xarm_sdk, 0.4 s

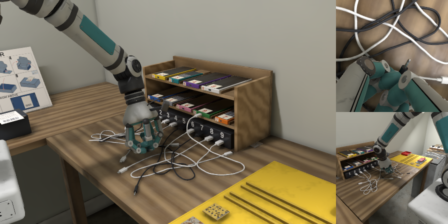R 528 12 19, 2 -37 -93, -92 37 -16, 7, tips 0 -1 133, -21 7 90, 11 16 132, 13 4 115, 10 -7 115. Base. Camera 165 -793 459, 45 83 -34, 86 -50 -7
arm.set_servo_cartesian([528.3, 11.9, 18.5, -170.0, -19.1, -115.2])
arm.set_gripper_position(35)
arm.move_thumb(0.0, -0.9, 133.0)
arm.move_index(-21.0, 7.4, 89.8)
arm.move_middle(10.6, 15.9, 132.1)
arm.move_ring(13.3, 3.6, 114.5)
arm.move_little(9.7, -7.5, 115.0)
base.move(0.0, 0.0, 0.0)

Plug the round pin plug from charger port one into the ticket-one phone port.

arm.set_servo_cartesian([516.7, 9.7, 9.4, -168.6, -19.2, -116.1])
arm.move_thumb(0.0, 6.2, 125.9)
arm.move_index(-19.7, 6.7, 92.6)
arm.move_middle(8.7, 12.4, 130.3)
arm.move_ring(12.4, -2.6, 109.8)
arm.move_little(12.1, -1.9, 109.3)
base.move(0.0, 0.1, 0.0)
